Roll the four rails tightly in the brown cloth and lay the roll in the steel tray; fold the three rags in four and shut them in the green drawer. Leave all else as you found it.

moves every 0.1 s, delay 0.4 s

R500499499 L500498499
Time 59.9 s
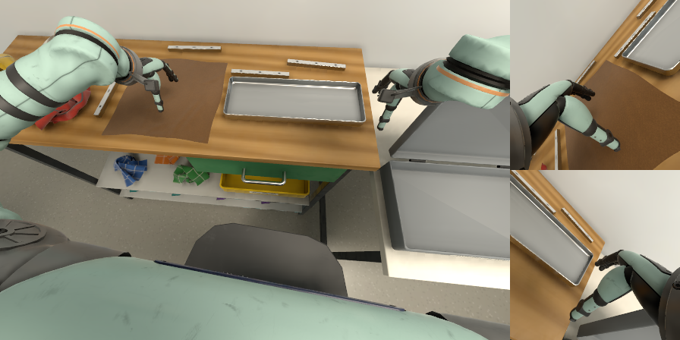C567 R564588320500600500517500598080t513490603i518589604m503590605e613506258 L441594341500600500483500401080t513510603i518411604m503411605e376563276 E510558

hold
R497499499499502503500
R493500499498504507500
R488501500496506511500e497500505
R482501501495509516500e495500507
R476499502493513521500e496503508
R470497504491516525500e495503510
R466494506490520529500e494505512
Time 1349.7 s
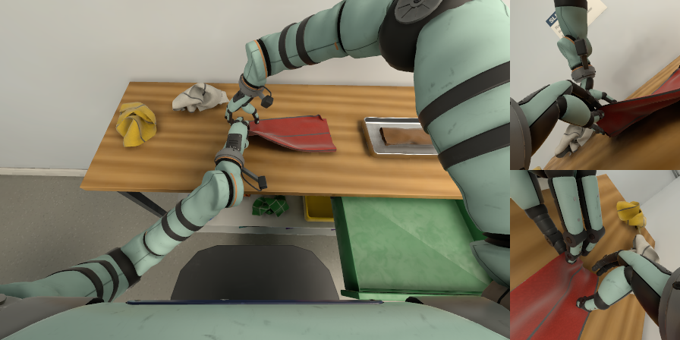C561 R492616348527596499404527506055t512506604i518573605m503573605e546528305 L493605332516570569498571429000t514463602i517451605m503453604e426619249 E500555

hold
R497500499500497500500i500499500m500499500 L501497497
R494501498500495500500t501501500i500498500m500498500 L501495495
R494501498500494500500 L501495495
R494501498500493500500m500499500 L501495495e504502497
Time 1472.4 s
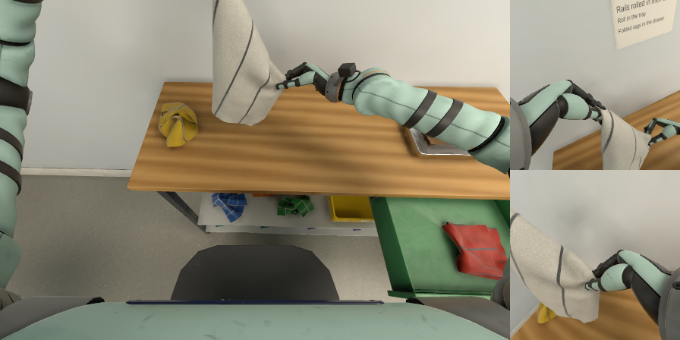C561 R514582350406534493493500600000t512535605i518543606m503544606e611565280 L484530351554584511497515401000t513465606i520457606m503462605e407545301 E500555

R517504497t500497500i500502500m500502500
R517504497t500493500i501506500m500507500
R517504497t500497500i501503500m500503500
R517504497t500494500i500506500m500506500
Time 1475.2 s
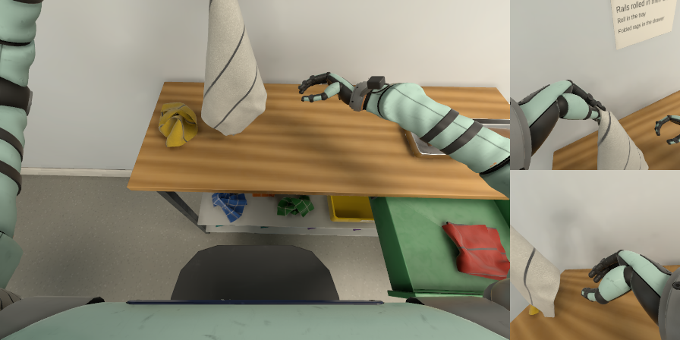C561 R530588349406534494493500600021t513522604i517557605m503556605e617572269 L484530351554584511497515401000t513465606i520457606m503462605e407545301 E500555

hold
hold
hold
hold
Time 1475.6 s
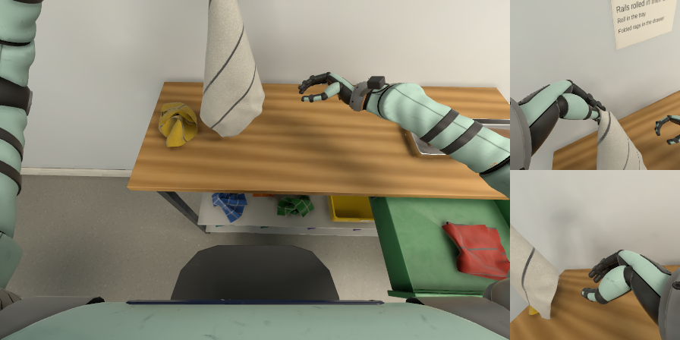C561 R530588349406534494493500600021t513522604i517557605m503556605e617572269 L484530351554584511497515401000t513465606i520457606m503462605e407545301 E500555

hold
hold
hold
hold
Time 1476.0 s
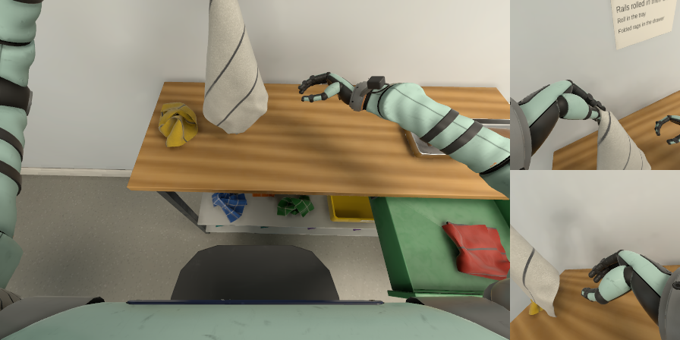C561 R530588349406534494493500600021t513522604i517557605m503556605e617572269 L484530351554584511497515401000t513465606i520457606m503462605e407545301 E500555

hold
hold
hold
hold
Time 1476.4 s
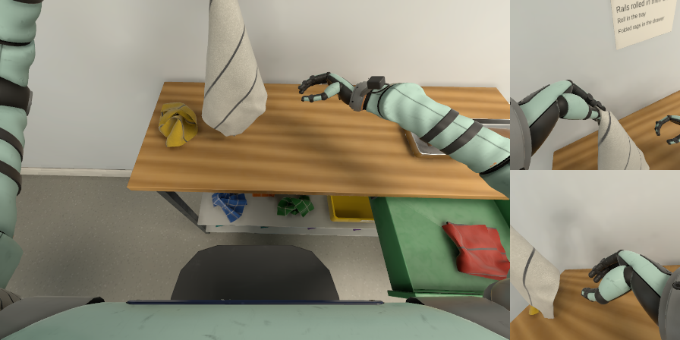C561 R530588349406534494493500600021t513522604i517557605m503556605e617572269 L484530351554584511497515401000t513465606i520457606m503462605e407545301 E500555

hold
hold
hold
hold
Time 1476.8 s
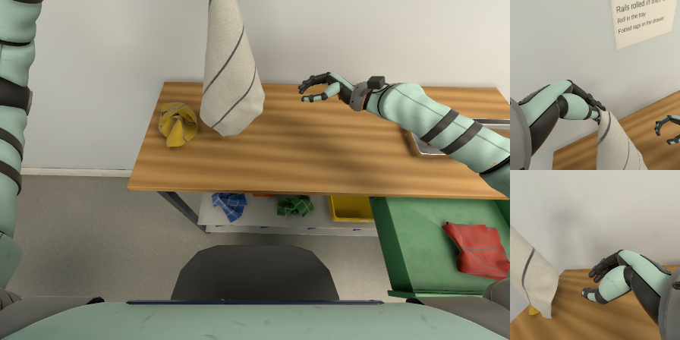C561 R530588349406534494493500600021t513522604i517557605m503556605e617572269 L484530351554584511497515401000t513465606i520457606m503462605e407545301 E500555

hold
hold
hold
hold
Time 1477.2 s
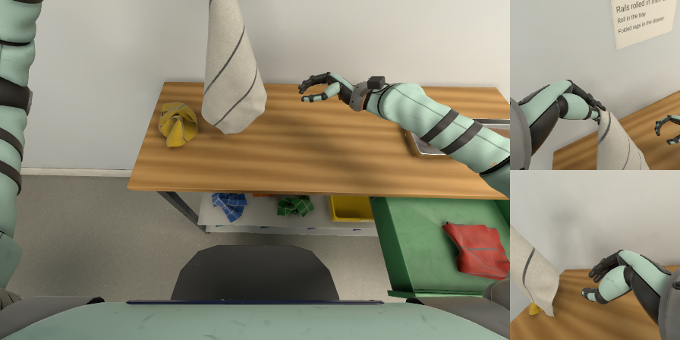C561 R530588349406534494493500600021t513522604i517557605m503556605e617572269 L484530351554584511497515401000t513465606i520457606m503462605e407545301 E500555

hold
hold
hold
hold
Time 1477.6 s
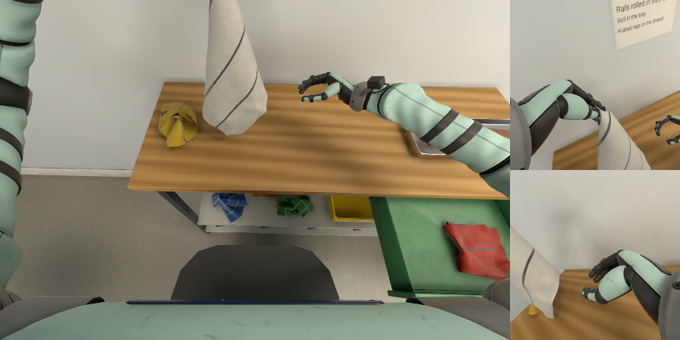C561 R530588349406534494493500600021t513522604i517557605m503556605e617572269 L484530351554584511497515401000t513465606i520457606m503462605e407545301 E500555

hold
hold
hold
hold
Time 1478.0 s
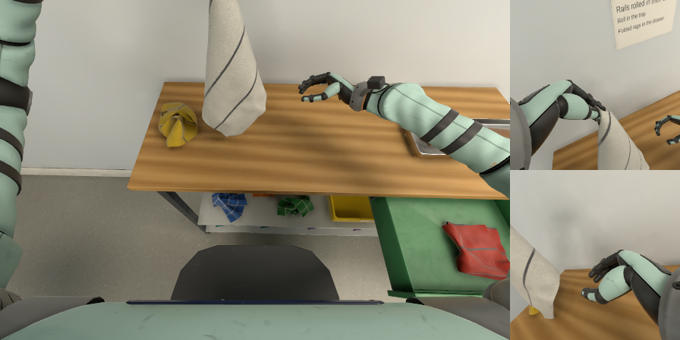C561 R530588349406534494493500600021t513522604i517557605m503556605e617572269 L484530351554584511497515401000t513465606i520457606m503462605e407545301 E500555

hold
hold
hold
hold
